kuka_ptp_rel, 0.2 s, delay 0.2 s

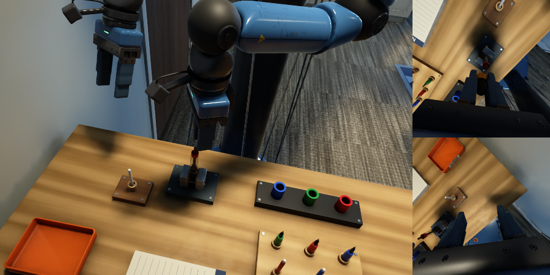R joints -3 -31 129 -4 -76 -155, 328 -214 192, 38 -4 -92, -35 -93 -11, 59. L joints -37 -2 105 -1 -101 165, 358 9 166, 3 0 -100, -78 -62 -2, 20. Torso joints 835. Base. Camera 721 149 580, -65 -24 -73, -40 91 6

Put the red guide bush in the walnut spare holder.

R: PTP_REL {A1 -8.35, A2 6.72, A3 -3.82, A4 0.21, A5 -8.29, A6 6.21}
R: GRIP(39.1)
L: PTP_REL {A1 4.21, A2 -6.39, A3 3.16, A4 -1.70, A5 7.14, A6 0.51}
L: GRIP(0.0)
